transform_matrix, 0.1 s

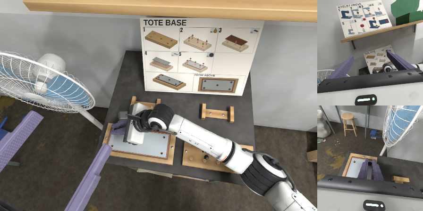R 622 156 54, 31 67 -68, 91 -42 -1, 15. L 488 148 424, 75 -65 -7, -66 -75 -7, 128. Base. Camera 364 10 691, 42 -6 -90, -31 -95 -8
right matrix: 0.290 0.906 0.309 0.622 0.610 -0.424 0.670 0.156 0.738 -0.006 -0.675 0.054; gripper: 0.015
left matrix: 0.004 -0.659 0.753 0.488 -0.101 -0.749 -0.655 0.148 0.995 -0.073 -0.070 0.424; gripper: 0.128
base: 0.000 0.000 0.000

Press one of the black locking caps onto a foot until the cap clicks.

right matrix: 0.288 0.906 0.310 0.622 0.612 -0.424 0.668 0.156 0.737 -0.003 -0.676 0.058; gripper: 0.000
left matrix: 0.005 -0.658 0.753 0.488 -0.101 -0.749 -0.655 0.148 0.995 -0.073 -0.070 0.424
